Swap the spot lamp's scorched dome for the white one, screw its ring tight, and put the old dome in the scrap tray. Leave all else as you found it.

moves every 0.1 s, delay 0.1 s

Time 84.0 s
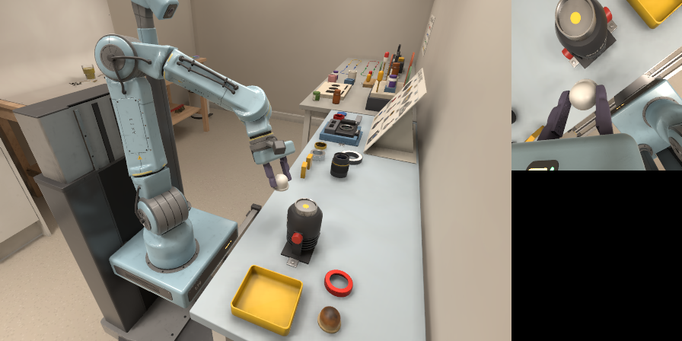C532 R513602393530587460420501440037e421533426

R524489459499485499500
R522497464499488499500
R518501471499491499500
R511505481499495500500
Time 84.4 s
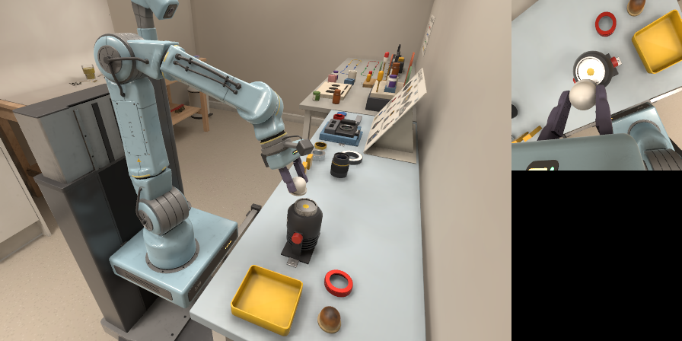C532 R522596376539586467435501424037e427531416

R505506491499497500500
R502504497
hold
hold
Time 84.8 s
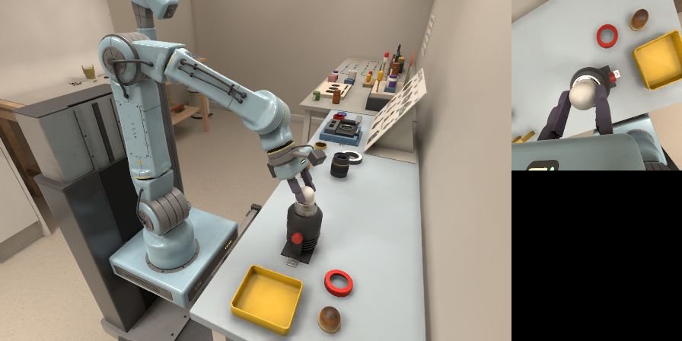C532 R525598371541586468439500421037e431531412

hold
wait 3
R502503501
R503507501
R502508500
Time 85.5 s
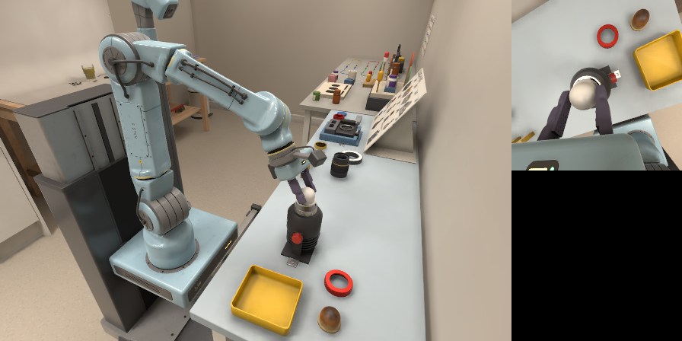C532 R526599371541585468439500421037e431531412

R500507500
R500506501
R500505500
R500503500
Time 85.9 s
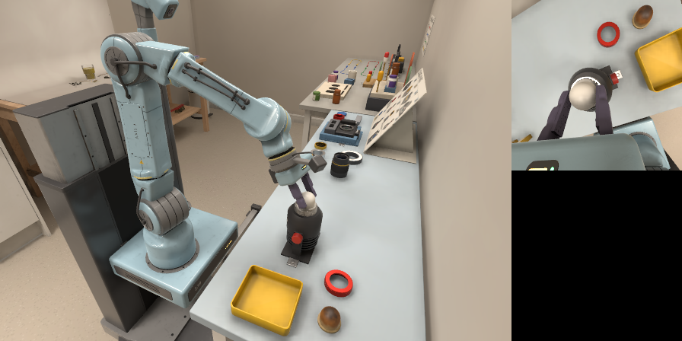C532 R526602371541586468439500421037e432531411

hold
hold
R500500500500500500535
hold
hold
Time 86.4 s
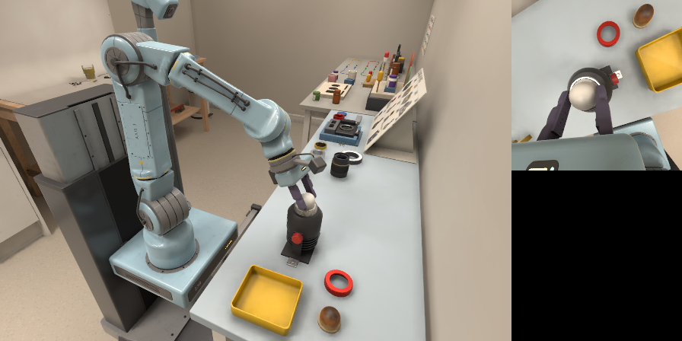C532 R526603371541586468439500421040e432531411

hold
hold
hold
R499500499
R498500498
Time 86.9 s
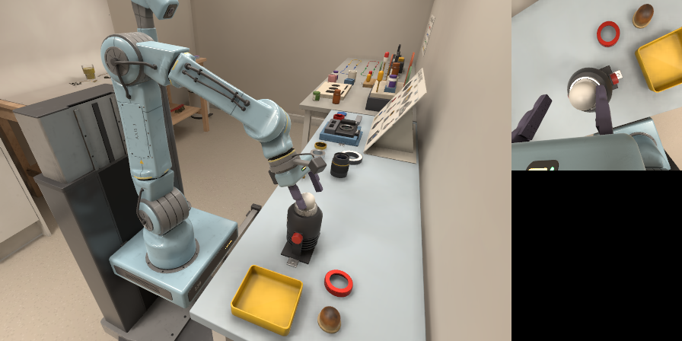C532 R526603371541586468439500421072e432531411

R497494498
R496485500
R499483494503505500500
R506489480509511501500
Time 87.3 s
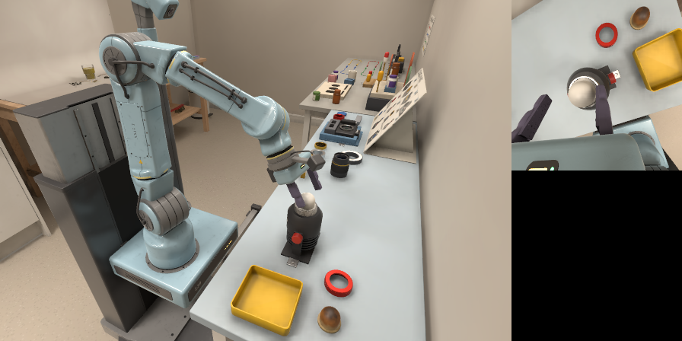C532 R525599371541585468439500421072e431531412

R512497468513516503500
R513502465513518504500
R513506468513519504500
R511510472512519503500
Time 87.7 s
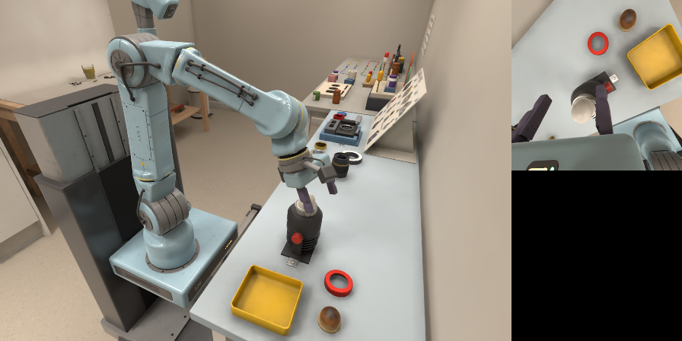C532 R529597359532591475424509436072e440531404

R510515477511519504500
R508518482511519505500
R507522485510520505500
R505526489509520505500
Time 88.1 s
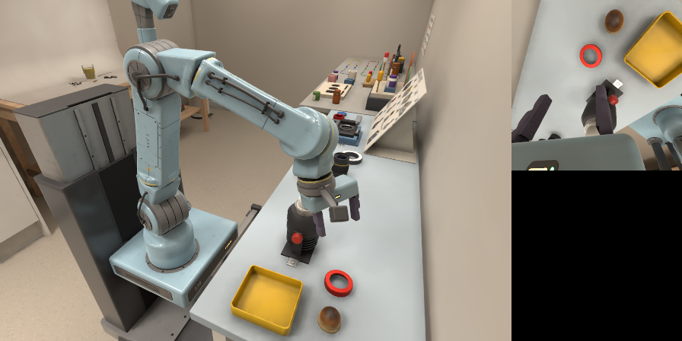C532 R533603349520597484408513463072e452533392

R504529494509519506500
R503531497508519507500e521510480
R502531500507518506500
R500528502505515505500
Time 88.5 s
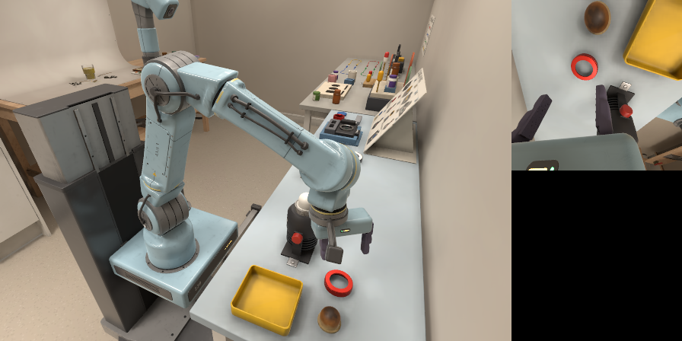C532 R535615346508599494400508494072e462537383

R500523503504511505500
R500516503503508503500
R500510501501505502500
R500504501500502501500
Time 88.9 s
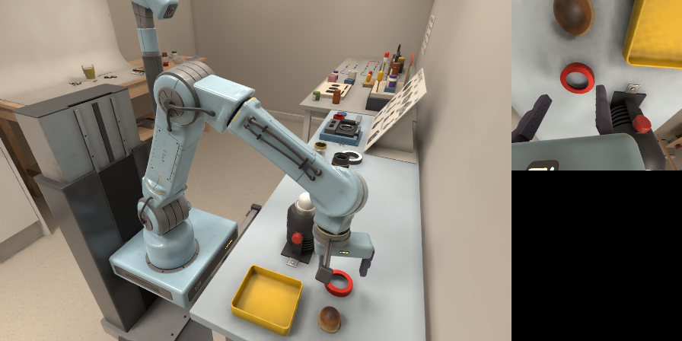C532 R535626346501600500401501513072e468541378

hold
hold
hold
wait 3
R500511500
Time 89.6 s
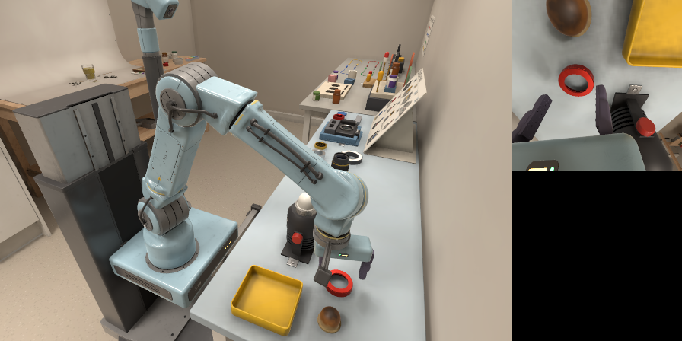C532 R535627347500600500401500515072e469541378

R500522500
R503522500
R504514500
R503508500
